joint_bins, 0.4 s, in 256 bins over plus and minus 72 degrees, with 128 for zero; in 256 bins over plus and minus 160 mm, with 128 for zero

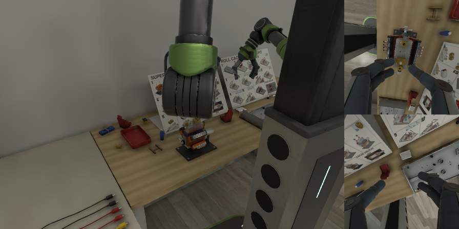R joints 18 -2 104 41 -102 94, 444 -267 1011, 0 0 -100, -24 -97 0, 65, tips 0 -42 145, 12 40 146, -12 40 146. L joints -38 -29 119 -29 -64 -125, 294 104 966, -4 -4 -100, 98 17 -5, 27, tips 0 22 145, 12 -22 146, -12 -22 146. Torso joints 837. Base. Camera -402 515 1421, 79 -35 -50, -42 -91 -3

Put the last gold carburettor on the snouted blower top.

128 128 128 128 128 128 132 128 128 128 128 128 128 128 128 128 142 135 128 139 110 157 59 128 129 128 128 128 128 128 128 128 128 128 128 128
